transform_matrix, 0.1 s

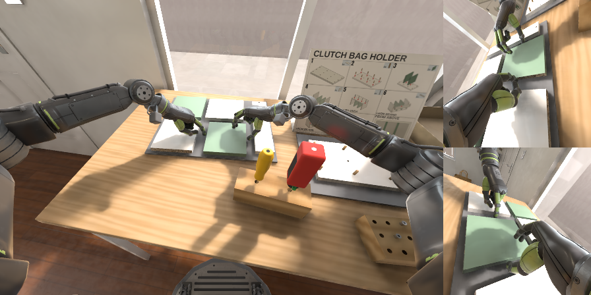R 571 -79 39, 3 37 -93, 64 71 30, 56, tips 15 11 124, 24 82 125, 6 82 125, -10 40 67, -22 39 60. L 552 129 31, 0 1 -100, -43 90 1, 0, tips 33 -78 95, 29 -109 121, 5 -40 64, -10 -37 59, -22 -37 55. Base. Head 0 47. Camera 103 0 454, 68 0 -74, 0 -100 0
right matrix: -0.770 0.637 0.029 0.571 0.600 0.708 0.371 -0.079 0.216 0.303 -0.928 0.039; gripper: 0.056; thumb: 0.015 0.011 0.124; index: 0.024 0.082 0.125; middle: 0.006 0.082 0.125; ring: -0.010 0.040 0.067; little: -0.022 0.039 0.060
left matrix: -0.902 -0.432 -0.002 0.552 -0.432 0.902 0.012 0.129 -0.004 0.012 -1.000 0.031; gripper: 0.000; thumb: 0.033 -0.078 0.095; index: 0.029 -0.109 0.121; middle: 0.005 -0.040 0.064; ring: -0.010 -0.037 0.059; little: -0.022 -0.037 0.055
base: 0.000 0.000 0.000
head: 0.001 0.823

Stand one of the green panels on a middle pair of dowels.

right matrix: -0.770 0.637 0.029 0.572 0.601 0.708 0.371 -0.069 0.215 0.303 -0.928 0.039; thumb: 0.014 0.011 0.124; index: 0.023 0.082 0.125
left matrix: -0.902 -0.432 -0.002 0.550 -0.432 0.902 0.013 0.124 -0.004 0.012 -1.000 0.030; thumb: 0.033 -0.078 0.094; ring: -0.010 -0.038 0.060
head: -0.001 0.822
